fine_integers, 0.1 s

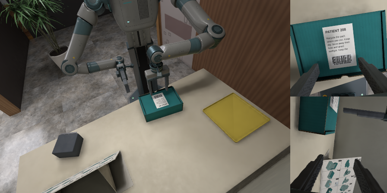R 431 -179 136, 99 8 -13, 13 1 99, 70. L 522 12 129, 0 0 -100, 8 -100 0, 90. Base. Camera 1138 -107 790, -67 3 -74, 20 97 -14
43058,-17928,13584,12608,13721,12006,7008,52207,1177,12892,31386,1270,70,9040,0,0,0

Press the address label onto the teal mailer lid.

42479,-19633,14300,12703,13771,11992,7008,52715,5091,17719,31390,1271,31,9042,-10,-6,2
